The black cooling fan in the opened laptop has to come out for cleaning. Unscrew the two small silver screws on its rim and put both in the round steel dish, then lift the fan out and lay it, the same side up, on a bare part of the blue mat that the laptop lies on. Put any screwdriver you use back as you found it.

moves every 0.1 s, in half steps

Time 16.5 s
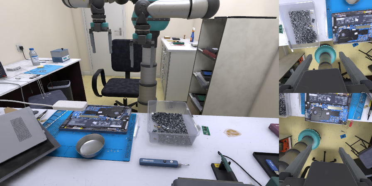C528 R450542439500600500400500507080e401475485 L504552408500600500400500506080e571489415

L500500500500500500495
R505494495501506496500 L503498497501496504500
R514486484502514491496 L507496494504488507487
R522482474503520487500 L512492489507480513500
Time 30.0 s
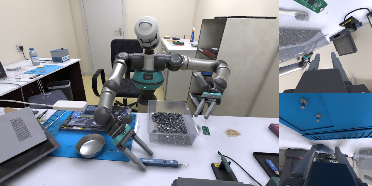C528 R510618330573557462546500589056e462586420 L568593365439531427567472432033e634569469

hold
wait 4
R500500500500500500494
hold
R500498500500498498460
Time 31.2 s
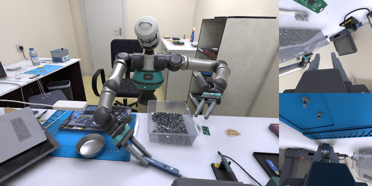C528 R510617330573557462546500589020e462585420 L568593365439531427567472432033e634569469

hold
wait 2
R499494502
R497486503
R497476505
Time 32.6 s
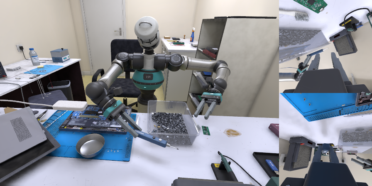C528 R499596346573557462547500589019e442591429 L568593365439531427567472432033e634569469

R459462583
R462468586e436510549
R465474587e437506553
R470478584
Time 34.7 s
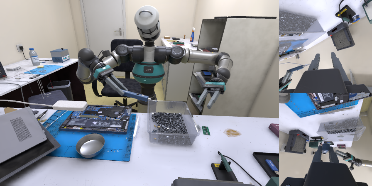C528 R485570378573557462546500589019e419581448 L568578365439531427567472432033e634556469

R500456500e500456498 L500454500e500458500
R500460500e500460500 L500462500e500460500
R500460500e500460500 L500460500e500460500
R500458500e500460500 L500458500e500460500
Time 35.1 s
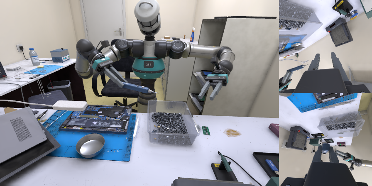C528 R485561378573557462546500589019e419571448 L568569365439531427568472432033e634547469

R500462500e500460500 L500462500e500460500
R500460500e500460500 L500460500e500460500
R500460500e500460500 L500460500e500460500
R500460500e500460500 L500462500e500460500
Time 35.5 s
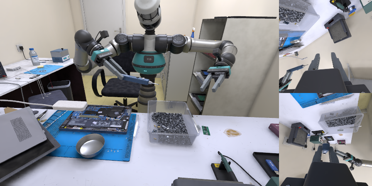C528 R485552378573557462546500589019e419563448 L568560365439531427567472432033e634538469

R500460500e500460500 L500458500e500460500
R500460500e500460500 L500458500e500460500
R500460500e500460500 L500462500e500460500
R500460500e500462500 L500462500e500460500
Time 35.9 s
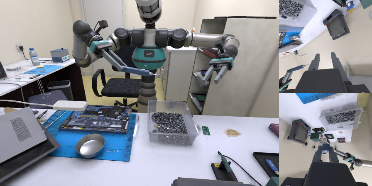C528 R485543378573557462546500589019e419554448 L568551365439531427568472432033e634529469

R500462500e500462500 L500460500e500462500
R500462500e500462500 L500462500e500464500
R500460500e500462500 L500464500e500462500
R500460500e500462500 L500462500e500462500
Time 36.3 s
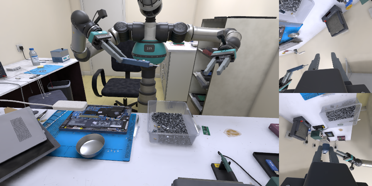C528 R485535378573557462546500589019e419545448 L568543365439531427567472432033e634521469

R500462500e500462500 L500460500e500462500
R500464500e500464502 L500464500e500462500
R500460500e500460500 L500462500e500460500
R500460502e500460500 L500460500e500462500
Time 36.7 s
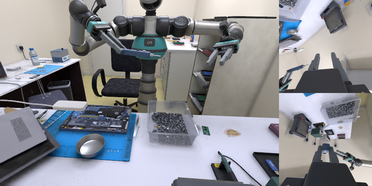C528 R486526378573557462546500589019e419537448 L568534365439531427568472432033e634512469

R500460500e500462500 L500460500e500462500
R500464500e500462502 L498464500e500462500
R500460500e500460500 L500460500e500458500
R498460500e500460500 L500462500e500460500
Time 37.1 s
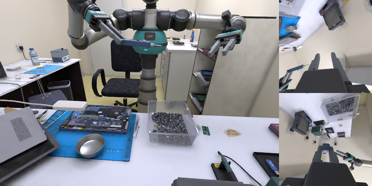C528 R485518378573557462546500589019e419528448 L568526365439531427568472432033e634504469

R500458500e500460500 L500458500e500460500
R500458500e500458500 L500460500e500460500
R500458500e500458500 L500458500e500458500
R500458500e500460500 L500460500e500458500
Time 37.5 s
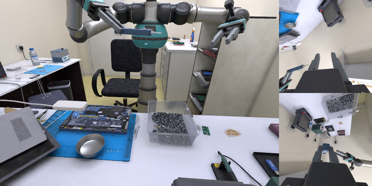C528 R485509378573557462546500589019e419519448 L568517365439531427567472432033e634495469

R500460500e500460500 L500460500e500460500
R500464500e500462502 L500464500e500462500
R500470500e500466506 L500472502e500462500
R500478500e499474504 L500478500e500470500
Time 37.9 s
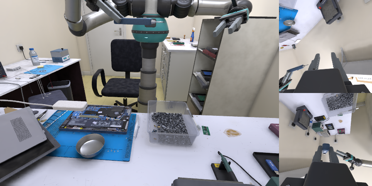C528 R485502378573557462546500589019e419511449 L568509365439531427568472432033e634486469

R500486500e500486502 L500486500e500484500
Re500494500 L500492500
hold
hold
hold
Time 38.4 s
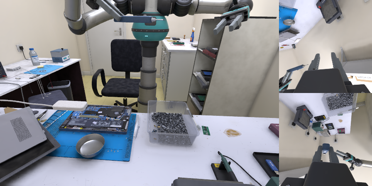C528 R486501378573557462546500589019e419509449 L568508365439531427567472432033e634484469

R495506503493494504500
R489516505486488510500
R485524508481484515500
R484526508480480518500
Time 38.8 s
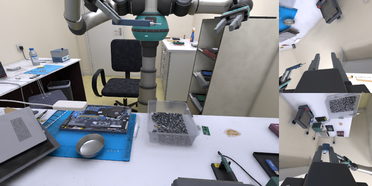C528 R484504379572559463538511592019e418510451 L568508365439531427567472432033e634484469

R484530508478478518500
R482530509476478519500
R482530509476478519500
R482530509476480520500
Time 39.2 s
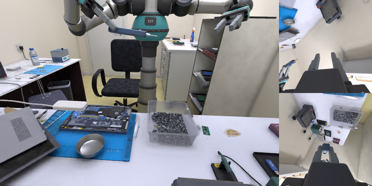C528 R480510381570562464522529593019e416511455 L568508365439531427567472432033e634484469

R483530506476480520500
R484530508478478518500
R482530509478478518500
R482530509476478519500
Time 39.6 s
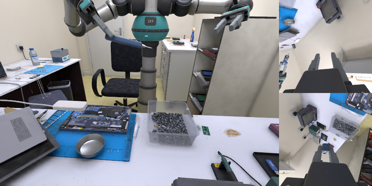C528 R476518383565566463499549587019e414512459 L568508365439531427567472432033e634484469

R484528508476478519500
R483528506478478518500
R483530506478478518500
R484530508478478518500
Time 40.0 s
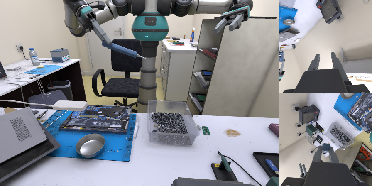C528 R472524384562569462477562575019e413513464 L568508365439531427567472432033e634484469

R484528508478478520500
R484528508478478520500
R485528508478476518500
R486528510480476518500
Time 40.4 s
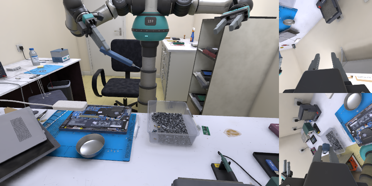C528 R468531386559571461456568558019e411513469 L568508365439531427567472432033e634484469

R488528509480476519500
R487528507480476519500
R488528509480476518500
R488528509480474518500
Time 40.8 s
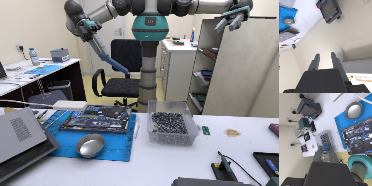C528 R465537388555573460437568537019e410513473 L568508365439531427567472432033e634484469

R488528509482474519500 L500500500
R487528507482476519500
R490526509482476519500
R490526511482474519500
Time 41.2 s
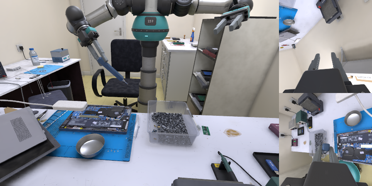C528 R463543390553575460424562517019e409513476 L568508365439531427567472432033e634484469

R490526509482474519500
R490526509483474521500
R492524508483474521500
R492526508484474519500
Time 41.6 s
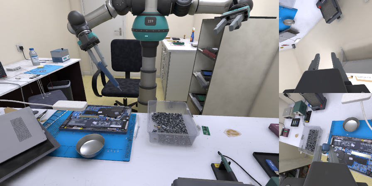C528 R461548392548578460414550493019e408513478 L568508365439531427567472432033e634484469

R492526510484472519500
R492526508485474520500
R492524508485474520500
R492524508485474520500
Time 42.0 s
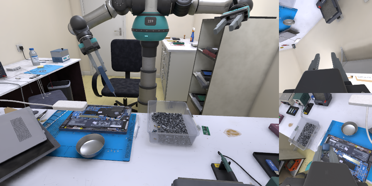C528 R459554394545580460411535470019e407512480 L568508365439531427567472432033e634484469

R492526510484474519500
R492526510484474519500
R492524508485472520500
R491526506485474520500
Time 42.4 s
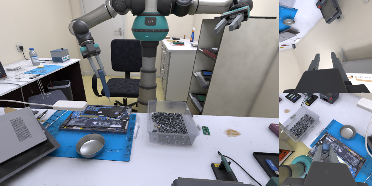C528 R457560396540582459417514446019e407511483 L568508365439531427567472432033e634484469

R494538508486476518500
R494550508487480514500
R497550503492490508500
R498540500
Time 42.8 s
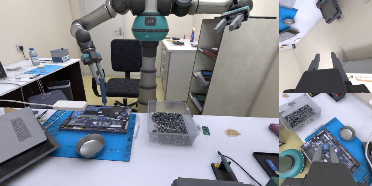C528 R456570397537582457424500434019e407513485 L568508365439531427567472432033e634484469

R500522500
hold
hold
hold
hold
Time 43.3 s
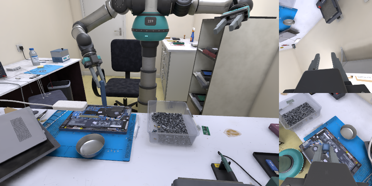C528 R456573397537582457424500435019e408515485 L568508365439531427567472432033e634484469

L493500498501500506500
L480502495504498516500
L469504491508498525500
L458504490513496536500
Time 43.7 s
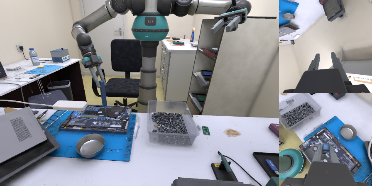C528 R456573397537582457424500435019e408515485 L564509364437527428571482431033e633487467

L449506486518494545500
L440510484522492554500
L435512481528490563500
L433518482534490570500
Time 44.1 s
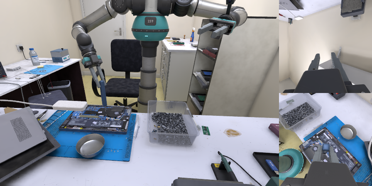C528 R456573397537582457424500435019e408515485 L552511360433512427574523436033e630496460

L433526480540486575500
L435538479546484577500
L432548482553482579500e448578468
L431564489561480579500
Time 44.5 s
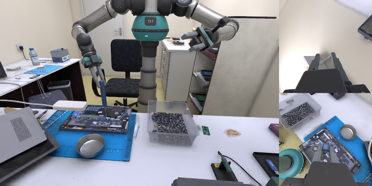C528 R456573397537582457424500435019e408515485 L537519356439500421549579462033e620512451

L429580497567478578500
L423592507571478575500
L417602521574478572500e420576494
L410606537575476566500e417568498
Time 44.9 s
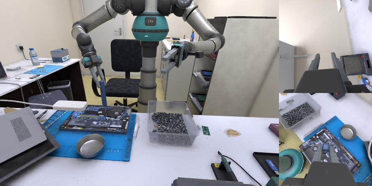C528 R456573397537582457424500435019e408515485 L520539357451511414496599516033e604530448

L405606555577478559500e415562505
L402602570577480553500e414554512
L401594583576482547500e415546515
L401580591570484540500e418540519
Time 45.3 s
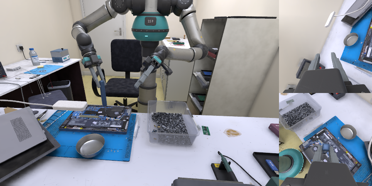C528 R456573397537582457424500435019e408515485 L498562372454540421453564560033e585542451

L407566596566486531500e424532519
L414552598560488524500e430524518
L425538593552492520500e438518518
L436524582545494515500e449512517
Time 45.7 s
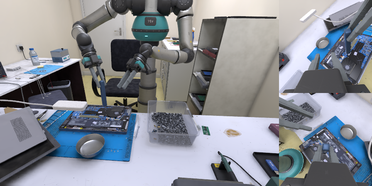C528 R456573397537582457424500435019e408515485 L478574393450562440437522575033e570548455

L449516569536496511500e458508515
L462510553527498508500e469506510
L476506535518500506500
L488502518509500502500
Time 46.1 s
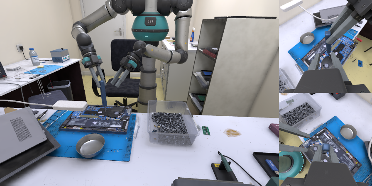C528 R456573397537582457424500435019e408515485 L470576405447570453434501576033e563549458

hold
L500500500500500500500
hold
hold
R500502500 L490518494
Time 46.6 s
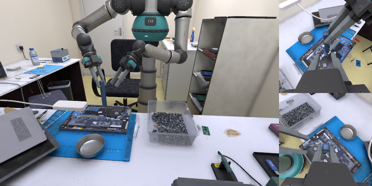C528 R456573397537582457424500435019e408515485 L469576406447571453434500575033e562549458

R500506500 L479538489500500500503
R500508502 L467552486
R500508502 L465558482
R500508502 L468550481
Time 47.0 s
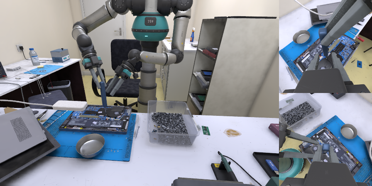C528 R456575397537582457424500435019e408515485 L462588402447571454434500575036e556549458

R500508502 L472540480
R500506500 L477532481
R500504500 L480526485
R500502500 L489514490
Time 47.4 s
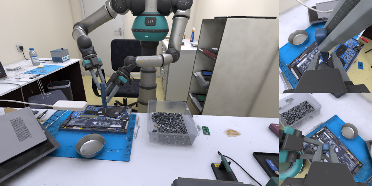C528 R456576397537582457424500435019e409516485 L457595399447571453434500575036e550548456

L497506497
hold
hold
R500504500
R500508500
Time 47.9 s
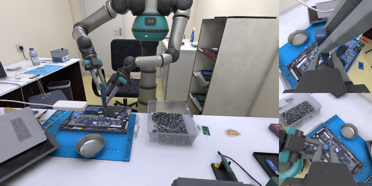C528 R456577397537582457424500435019e409516485 L457595398447571453434500575036e550548456

L502500500
hold
hold
hold
R500500500 L497500497
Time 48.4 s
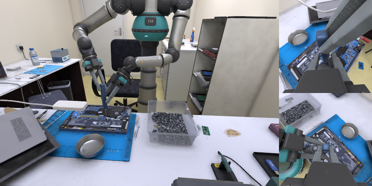C528 R456577397537582457424500435019e409517485 L457595398447571453434500575036e550548456

L494500493
hold
R500500500
hold
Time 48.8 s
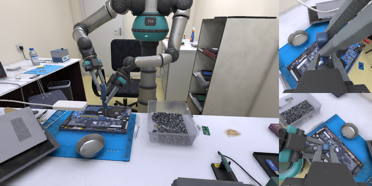C528 R456577397537582457424500435019e409517485 L457595397447571454434500575036e549547455

hold
hold
hold
hold
R500494500
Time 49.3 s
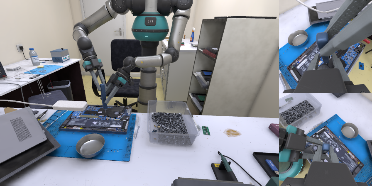C528 R456578397537582457424500435019e409517485 L457595397447571453434500575036e549547455

R500490500
hold
hold
hold
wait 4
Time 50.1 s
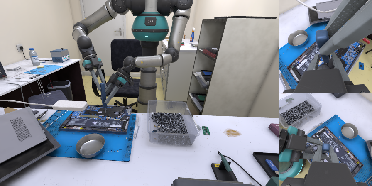C528 R456576397537582457424500435019e409516485 L457595397447571453434500575036e549547455

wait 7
R500500498
R501500498
R501500498
hold
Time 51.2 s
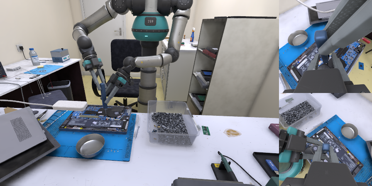C528 R456577397537582457424500435019e409517485 L457595397447571453434500575036e549547455

hold
hold
R500500500
hold
R502502500
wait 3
R500500500
